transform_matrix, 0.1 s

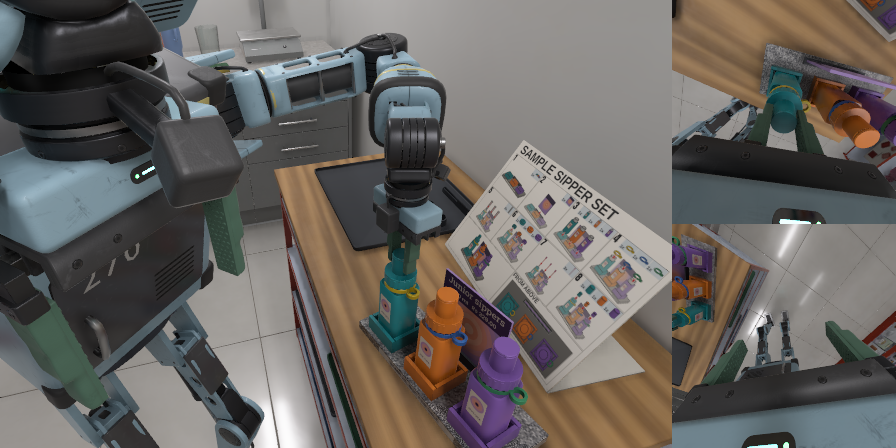R 395 -174 459, 0 0 -100, 0 -100 0, 110. L 411 239 201, 0 0 -100, 85 -52 0, 31. Base. Camera 587 -290 658, -40 71 -57, 88 48 -2
right matrix: 1.000 0.001 0.002 0.395 0.001 -1.000 0.001 -0.174 0.002 -0.001 -1.000 0.459; gripper: 0.110
left matrix: 0.522 0.853 0.004 0.411 0.853 -0.522 -0.003 0.239 0.000 0.005 -1.000 0.201; gripper: 0.031
base: 0.000 0.000 0.000

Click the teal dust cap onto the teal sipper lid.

right matrix: 1.000 0.001 0.001 0.395 0.001 -1.000 0.001 -0.174 0.001 -0.001 -1.000 0.458
left matrix: 0.522 0.853 0.004 0.411 0.853 -0.521 -0.011 0.239 -0.008 0.010 -1.000 0.201; gripper: 0.043
